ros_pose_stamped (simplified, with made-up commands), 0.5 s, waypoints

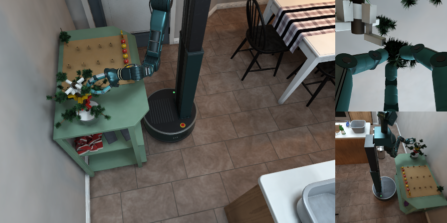R 512 363 1165, 96 28 -9, -22 90 38, 17, tips 0 -14 152, 19 11 152, -13 7 152. Base. Camera 288 1121 2048, -12 -52 -85, -98 20 2
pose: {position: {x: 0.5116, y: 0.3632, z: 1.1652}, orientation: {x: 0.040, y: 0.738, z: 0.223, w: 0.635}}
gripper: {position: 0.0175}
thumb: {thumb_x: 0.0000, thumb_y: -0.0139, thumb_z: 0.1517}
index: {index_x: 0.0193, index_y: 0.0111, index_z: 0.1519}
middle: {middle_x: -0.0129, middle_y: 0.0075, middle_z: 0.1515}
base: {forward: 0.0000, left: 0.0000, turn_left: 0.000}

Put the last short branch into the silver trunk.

pose: {position: {x: 0.5115, y: 0.3634, z: 1.1547}, orientation: {x: 0.040, y: 0.738, z: 0.223, w: 0.635}}
gripper: {position: 0.0020}
thumb: {thumb_x: 0.0000, thumb_y: -0.0086, thumb_z: 0.1493}
index: {index_x: 0.0063, index_y: 0.0061, index_z: 0.1460}
middle: {middle_x: -0.0028, middle_y: 0.0034, middle_z: 0.1463}
